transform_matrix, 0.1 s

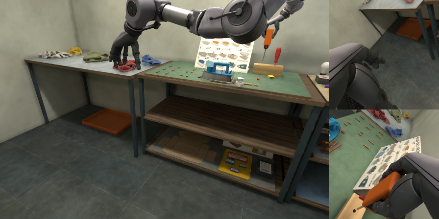R 432 -626 1058, 0 0 -100, 95 33 0, 36, tips 15 23 124, 23 73 125, 5 74 125, -13 72 122, -32 67 109. L 592 425 985, 0 0 -100, -100 0 0, 96, tips 15 12 123, 26 -105 124, 5 -106 125, -16 -106 122, -40 -102 103. Base. Camera -43 846 1141, 65 -63 -43, -70 -72 1
right matrix: -0.326 0.945 0.004 0.432 0.945 0.326 -0.001 -0.626 -0.002 0.004 -1.000 1.058; gripper: 0.036; thumb: 0.015 0.023 0.124; index: 0.023 0.073 0.125; middle: 0.005 0.074 0.125; ring: -0.013 0.072 0.122; little: -0.032 0.067 0.109
left matrix: 0.000 -1.000 0.000 0.592 -1.000 0.000 -0.001 0.425 0.001 0.000 -1.000 0.985; gripper: 0.096; thumb: 0.015 0.012 0.123; index: 0.026 -0.105 0.124; middle: 0.005 -0.106 0.125; ring: -0.016 -0.106 0.122; little: -0.040 -0.102 0.103
base: 0.000 0.000 0.000

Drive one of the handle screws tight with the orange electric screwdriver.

right matrix: -0.326 0.945 0.004 0.433 0.945 0.326 0.001 -0.627 0.000 0.004 -1.000 1.069; gripper: 0.021; thumb: 0.019 0.055 0.113; index: 0.021 0.053 0.120; middle: 0.005 0.062 0.122; ring: -0.013 0.067 0.121
left matrix: 0.000 -1.000 0.000 0.592 -1.000 0.000 0.000 0.425 0.000 0.000 -1.000 0.985
